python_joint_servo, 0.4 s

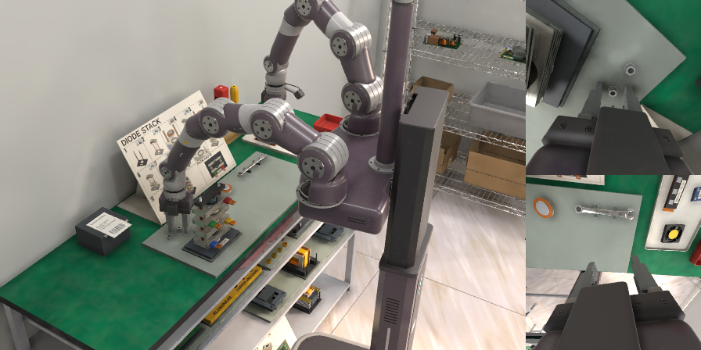R joints 20 22 25 108 0 24 -25, 388 -309 202, 1 -1 -100, 9 -100 1, 63. L joints -7 65 24 58 1 32 109, 533 129 26, -1 0 -100, 98 22 -1, 39. Torso joints 836. Base. Camera -354 1568 1324, 32 -77 -55, -92 -39 0
right.servo_j([0.350, 0.389, 0.436, 1.888, -0.007, 0.419, -0.433])
right.gripper.move(0.063)
left.servo_j([-0.123, 1.141, 0.424, 1.015, 0.009, 0.567, 1.909])
left.gripper.move(0.039)
torso.move(0.836)
base.move(0.000, 0.000, 0.000)

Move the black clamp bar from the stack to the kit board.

right.servo_j([0.350, 0.388, 0.436, 1.889, -0.007, 0.417, -0.434])
left.servo_j([-0.123, 1.117, 0.428, 1.033, 0.009, 0.570, 1.909])
